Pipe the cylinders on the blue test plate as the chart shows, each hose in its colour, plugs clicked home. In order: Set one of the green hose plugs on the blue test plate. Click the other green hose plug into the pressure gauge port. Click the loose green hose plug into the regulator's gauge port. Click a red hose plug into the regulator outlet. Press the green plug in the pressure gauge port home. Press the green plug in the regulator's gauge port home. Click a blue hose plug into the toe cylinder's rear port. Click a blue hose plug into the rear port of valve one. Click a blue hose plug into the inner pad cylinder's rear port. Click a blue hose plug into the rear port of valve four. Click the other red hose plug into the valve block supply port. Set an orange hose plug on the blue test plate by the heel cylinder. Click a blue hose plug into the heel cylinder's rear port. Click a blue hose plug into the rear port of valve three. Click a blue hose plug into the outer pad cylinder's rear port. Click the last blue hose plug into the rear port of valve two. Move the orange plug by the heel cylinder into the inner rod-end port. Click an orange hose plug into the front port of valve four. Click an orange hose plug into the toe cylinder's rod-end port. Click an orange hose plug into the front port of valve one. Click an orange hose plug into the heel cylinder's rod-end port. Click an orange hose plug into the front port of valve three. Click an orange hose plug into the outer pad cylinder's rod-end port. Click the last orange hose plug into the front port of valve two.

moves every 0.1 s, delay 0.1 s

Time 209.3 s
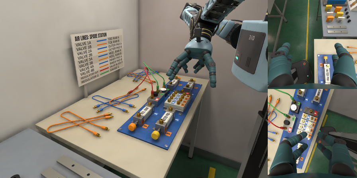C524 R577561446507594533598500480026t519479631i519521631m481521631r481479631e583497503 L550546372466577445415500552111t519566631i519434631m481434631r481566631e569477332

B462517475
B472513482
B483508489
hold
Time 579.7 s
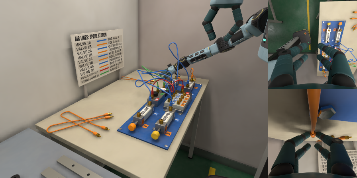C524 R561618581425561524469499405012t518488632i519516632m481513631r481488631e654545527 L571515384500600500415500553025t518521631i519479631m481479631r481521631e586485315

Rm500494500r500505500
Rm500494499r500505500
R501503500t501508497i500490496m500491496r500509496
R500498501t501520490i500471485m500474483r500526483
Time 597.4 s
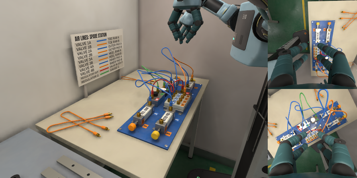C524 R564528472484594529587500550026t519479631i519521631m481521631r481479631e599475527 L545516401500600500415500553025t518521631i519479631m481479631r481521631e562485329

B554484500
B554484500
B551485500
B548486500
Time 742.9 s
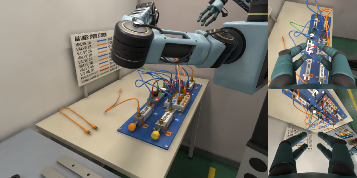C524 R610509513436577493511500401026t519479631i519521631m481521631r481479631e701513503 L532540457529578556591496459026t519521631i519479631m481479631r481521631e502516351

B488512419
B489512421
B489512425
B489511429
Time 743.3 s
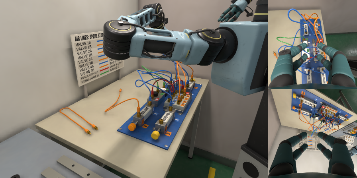C524 R637509505436577508486500401026t519479631i519521631m481521631r481479631e722513473 L547540470541578548579496439026t519521631i519479631m481479631r481521631e492516374

B490510433
B491509438
B491508445
B492507452
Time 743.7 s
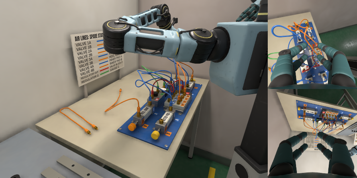C524 R656509495439577521468500405026t519479631i519521631m481521631r481479631e734513446 L561540477550578539566496425026t519521631i519479631m481479631r481521631e489516395

B494506459
B495505467
B496503475
B497502483
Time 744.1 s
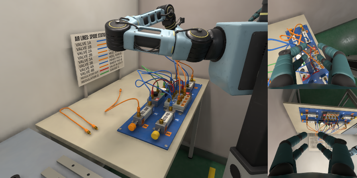C524 R666509487442577527457500410026t519479631i519521631m481521631r481479631e738513427 L570540480554578533556496418026t519521631i519479631m481479631r481521631e489516408

B499501491
hold
hold
hold
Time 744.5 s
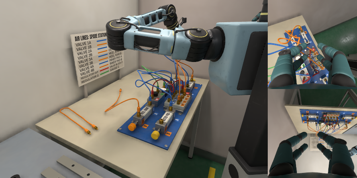C524 R668509485443577529455500411026t519479631i519521631m481521631r481479631e739513422 L572540481554578531554496416026t519521631i519479631m481479631r481521631e489516412

hold
hold
L494499500499498499500
L487500502497494499500
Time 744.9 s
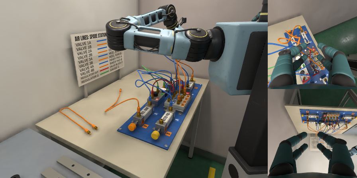C524 R668509485443577529455500411026t519479631i519521631m481521631r481479631e739513422 L572540481554578531555496416026t519521631i519479631m481479631r481521631e489516411

L474500506494488497500
L462499509492481495500
L452499512489474493500
L445499513487468491500
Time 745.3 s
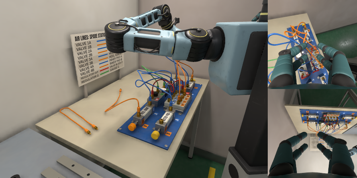C524 R668509485443577529455500411026t519479631i519521631m481521631r481479631e739513422 L563540483553578534566488426026t519521631i519479631m481479631r481521631e488518408

L444498514485465489500
L444498514485463488500
L447498515485461487500
L449498515485460486500
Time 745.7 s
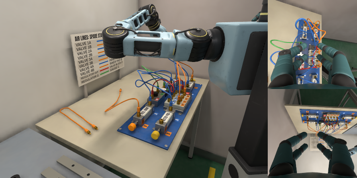C524 R668509485443577529455500411026t519479631i519521631m481521631r481479631e739513422 L545540488548578541586468460026t519521631i519479631m481479631r481521631e488521401

L451497516486460485500
L452497516486460484500
L453497517487459483500
L453497517488459482500
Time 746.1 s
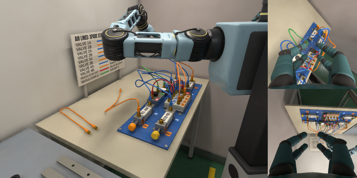C524 R668509485443577529455500411026t519479631i519521631m481521631r481479631e739513422 L528539494542577548586449507026t519521631i519479631m481479631r481521631e487523398

L454496518489459481500
L454496519489459481500
L454496520490459480500
L453496521491460479500
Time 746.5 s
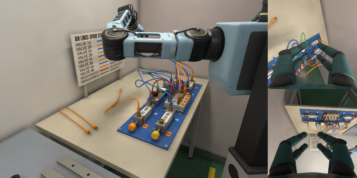C524 R668509485443577529455500411026t519479631i519521631m481521631r481479631e739513422 L513538501535576555560437549026t519521631i519479631m481479631r481521631e487523398

L452498521492460478500
L453502521493460477500
L454510520494460476500
L456518519495460476500
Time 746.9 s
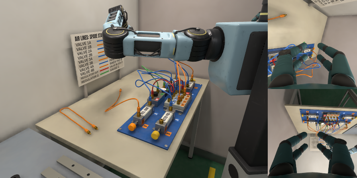C524 R668509485443577529455500411026t519479631i519521631m481521631r481479631e739513422 L497538508527574562514433573026t519521631i519479631m481479631r481521631e487522401

L462529517495461475500
L469538515496461475500
L478545511497462474500
L484550508498462474500
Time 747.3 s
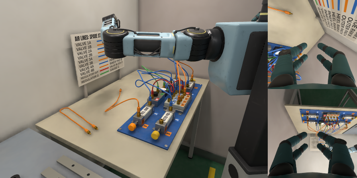C524 R668509485443577529455500411026t519479631i519521631m481521631r481479631e739513422 L484548514520571568463441572026t519521631i519479631m481479631r481521631e488522403

L490554505499463473500
L493557504500464473500
L494560503501465473500
L494562502502466473500
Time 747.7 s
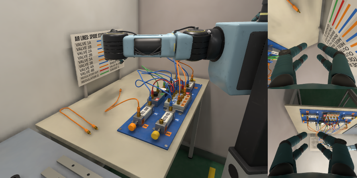C524 R668509485443577529455500411026t519479631i519521631m481521631r481479631e739513422 L480566517511567573422461548026t519521631i519479631m481479631r481521631e487525401

L494565501502468473500
L495567500503470474500
Re499500501 L495566499503475477500e502506519
L496561499503480482500
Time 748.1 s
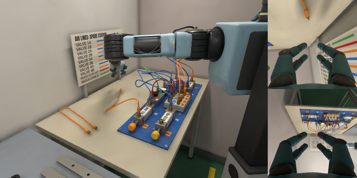C524 R668509485443577529455500411026t519479631i519521631m481521631r481479631e739513422 L477587517504563577402487515026t519521631i519479631m481479631r481521631e488527403

L496548499502487489500
L497535498
L499521498
hold
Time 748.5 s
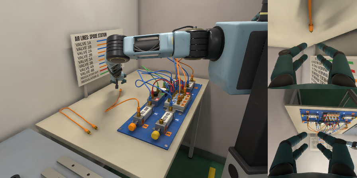C524 R668509485443577529455500411026t519479631i519521631m481521631r481479631e739513423 L476603517501561579400500501026t519521631i519479631m481479631r481521631e488529409

hold
hold
hold
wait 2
L501499500
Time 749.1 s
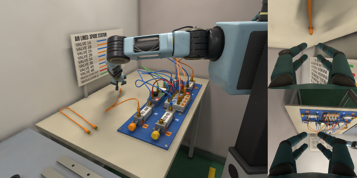C524 R668509485443577529455500411026t519479631i519521631m481521631r481479631e739513423 L476604517501562579400500501026t519521631i519479631m481479631r481521631e489530410

L502498500
hold
hold
hold
hold
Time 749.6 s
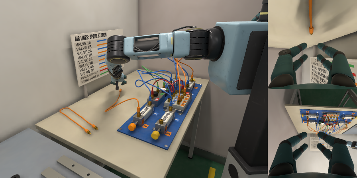C524 R668509485443577529455500411026t519479631i519521631m481521631r481479631e739513423 L477604518501562579400500501026t519521631i519479631m481479631r481521631e489530410

L501502500i500501500
L501506501t500494498i500511497m500510497r500490497
L502512504t500498500i500503500m500503500r500498500
L503519506t500491497i500514495m500514495r500486495
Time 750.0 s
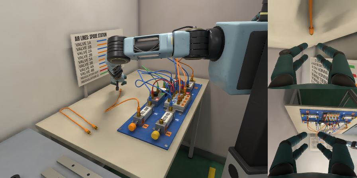C524 R668509485443577529455500411026t519479631i519521631m481521631r481479631e739513423 L477605518501562579400500501019t519518630i519483630m481482630r481517630e489531410

L503524507t500502501i500499501m500498501r500501501
L503527506t500502501i500497501r500503501
L502525504t500504502
L501520501
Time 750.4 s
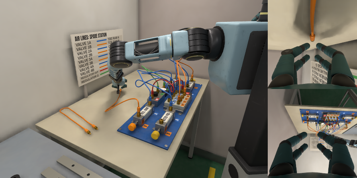C524 R668509485443577529455500411026t519479631i519521631m481521631r481479631e739513423 L478613521501562579400500501017t519518630i519485630m481484630r481516630e490536414

L500513499
L501508498
L500504498i500499500
hold
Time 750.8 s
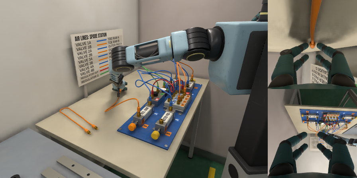C524 R668509485443577529455500411026t519479631i519521631m481521631r481479631e739513423 L478618521501561579400500501020t519519631i519482631m481482631r481518631e492541415

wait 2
L500501499t500495500i500504500m500504500r500496500
L500502499
Lt500495500i500504500r500496500
Lt500495500i500505500m500504500r500496500
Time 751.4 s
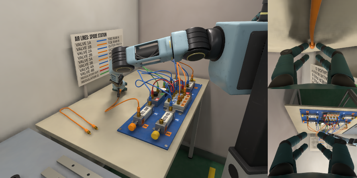C524 R668509485443577529455500411026t519479631i519521631m481521631r481479631e739513423 L478618521501561579400500501016t518516631i519483631m481484631r481516631e492541415

Lt500495500m500504500r500496500
Lt500497500i500505500r500496500
L500503500t500500499i500500499m500504501r500496501
Li500500499m500504500r500496500
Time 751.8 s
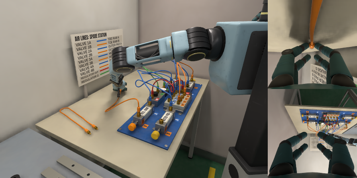C524 R668509485443577529455500411026t519479631i519521631m481521631r481479631e739513423 L478618521501561579400500501012t518512632i519484632m481488631r481512631e492541416

Lm500504500r500495500
Lm500505500r500495500
L500502499t500495499i500507498m500508497r500492497
Lt500483492i500526487m500525484r500475484
